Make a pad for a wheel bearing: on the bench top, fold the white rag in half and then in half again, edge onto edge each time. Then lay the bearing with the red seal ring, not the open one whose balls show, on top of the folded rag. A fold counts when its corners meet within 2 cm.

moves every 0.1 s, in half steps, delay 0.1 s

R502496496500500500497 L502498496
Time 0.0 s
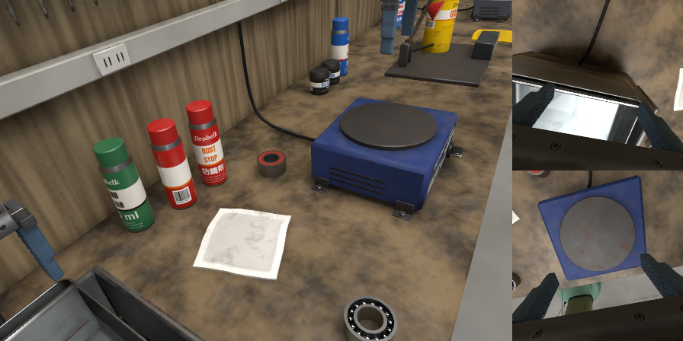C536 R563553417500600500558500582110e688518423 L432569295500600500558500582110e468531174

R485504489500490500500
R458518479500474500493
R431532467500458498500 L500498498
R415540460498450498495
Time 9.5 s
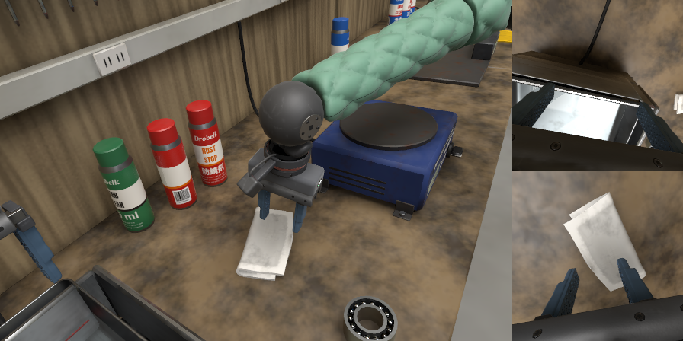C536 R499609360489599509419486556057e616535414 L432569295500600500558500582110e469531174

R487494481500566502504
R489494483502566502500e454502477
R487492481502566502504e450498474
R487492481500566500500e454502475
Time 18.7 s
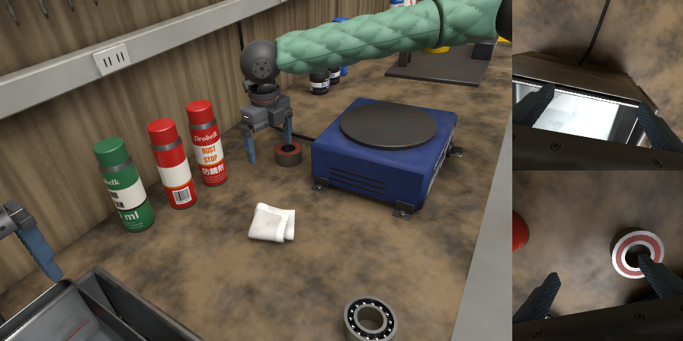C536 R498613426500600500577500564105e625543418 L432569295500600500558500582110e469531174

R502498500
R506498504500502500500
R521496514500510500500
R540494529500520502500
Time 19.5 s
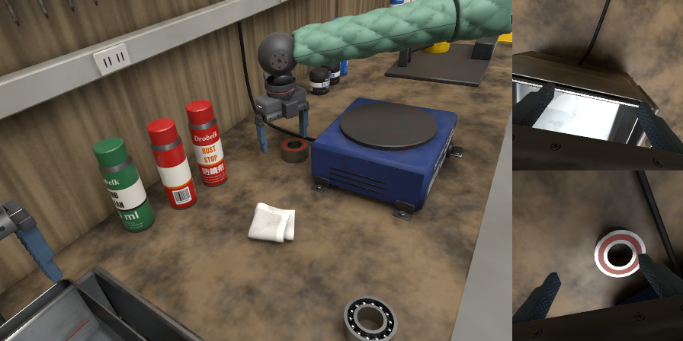C536 R509613435500600500589500545105e637543422 L432569295500600500558500582110e469531174

R510546505e484524497
R502540502e477526494 L500498498e497510518
R502538500 L500498498e497502516
hold
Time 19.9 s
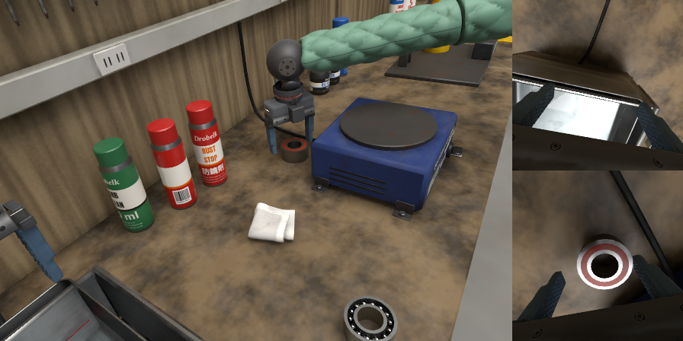C536 R511617437501600502591498541092e636544422 L432569294500600500558500582110e468531174

hold
hold
R504504502494500506511
R504478502495500508507 L502496502
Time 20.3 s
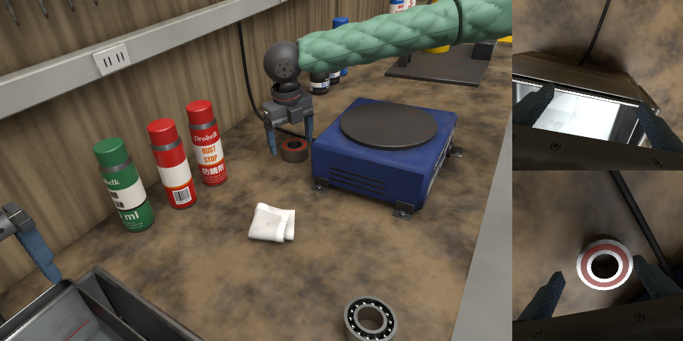C536 R511617437504600502591496541092e635544421 L432570295500600500558500582110e468531175

R510482505
R516494505498498506497
R514522503
R506534500 L504494496
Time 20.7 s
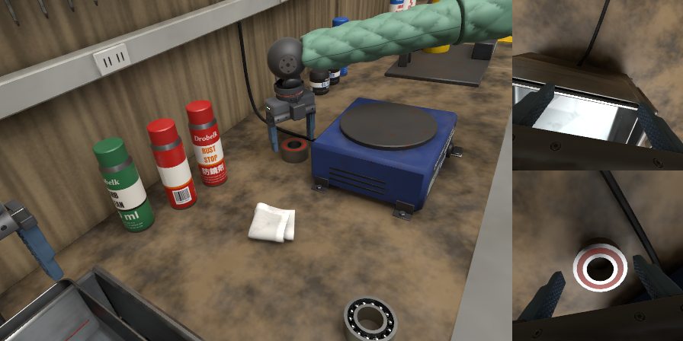C536 R513617438501600500591499542092e639545423 L432569295500600500558500582110e469531174

R500526498
L500500500
hold
R504496498
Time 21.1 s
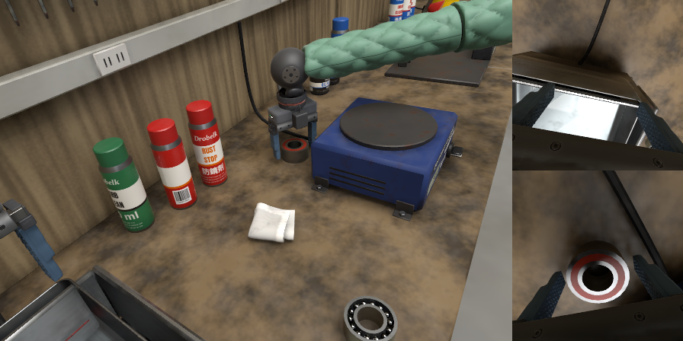C536 R513622438500600500591500542092e639547423 L432569295500600500558500582110e469531174

R504496498500500500460
R502496498500500500460
R500496498500500500460
R500498498500500500460 L500500500
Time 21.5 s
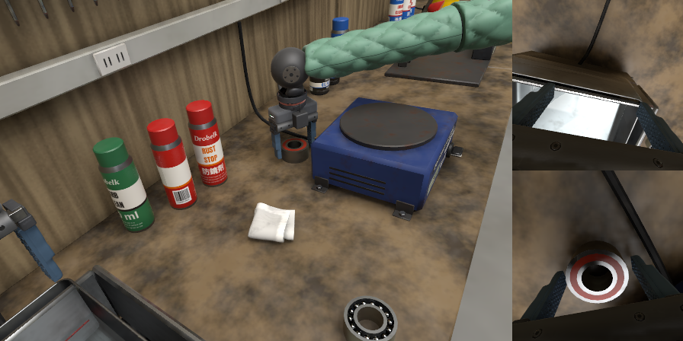C536 R513622438500600500591500542071e639547423 L432569295500600500558500582110e469531174

R502494498500500500490
R500470494500500500490
R497442486500500500490e480482496
R488422471e473468492
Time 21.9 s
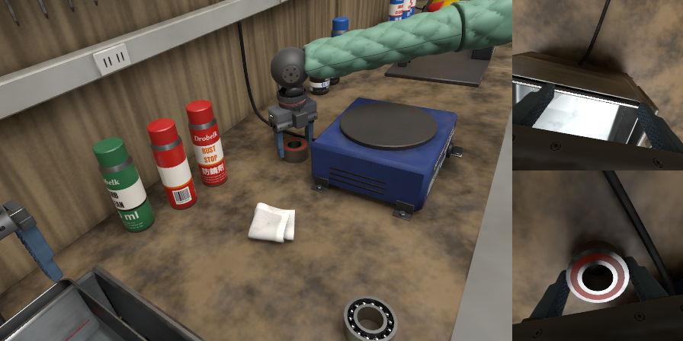C536 R513617437500600500591500542072e639544423 L432569295500600500558500582110e468531174

R478420452
R463444433
R452474419
R449496412500500500500e432510479
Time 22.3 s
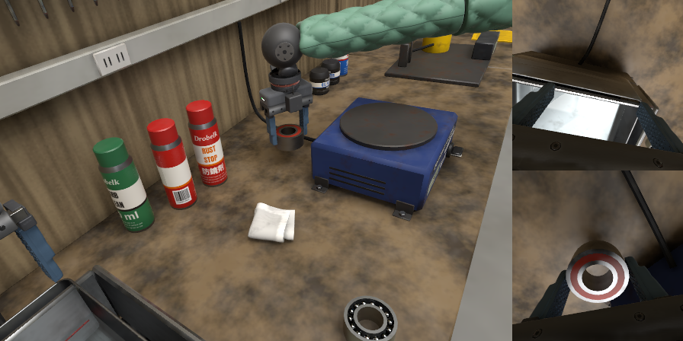C536 R507606426500600500591500542072e633540421 L432569295500600500558500582110e469531174

R453496409e436506479
R463494405e440500479 L504496498
R473496404e448506480
R483494403e452508482
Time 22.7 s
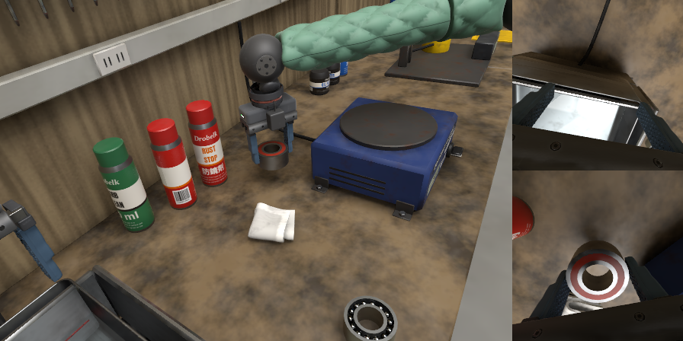C536 R498607407500600500591500542072e624539418 L432570295500600500558500582110e469532174

R488492399e452506482
R496498402e459508483
R501498406e463510485 L502498502
R502496426e467510486
